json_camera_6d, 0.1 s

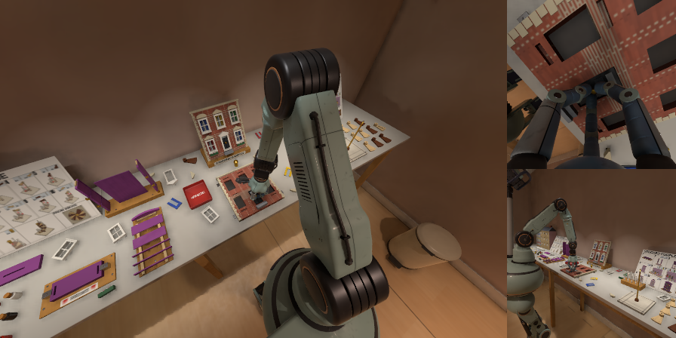R 11 129 814, -12 64 76, 49 -63 60, 6, tips 0 -8 147, 12 7 147, -9 5 147. Base. Camera 745, 0 -63 -78
{"arm": {"position": [0.011, 0.129, 0.814], "rotation": [-0.863, -0.447, 0.235, 0.490, -0.629, 0.604], "gripper": 0.006, "thumb": [0.000, -0.008, 0.147], "index": [0.012, 0.007, 0.147], "middle": [-0.009, 0.005, 0.147]}, "base": [0.000, 0.000, 0.000]}

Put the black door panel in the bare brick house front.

{"arm": {"position": [0.011, 0.126, 0.809], "rotation": [-0.864, -0.446, 0.235, 0.489, -0.629, 0.604], "gripper": 0.011, "thumb": [0.000, -0.011, 0.147], "index": [0.015, 0.009, 0.147], "middle": [-0.012, 0.007, 0.147]}, "base": [0.000, 0.000, 0.000]}
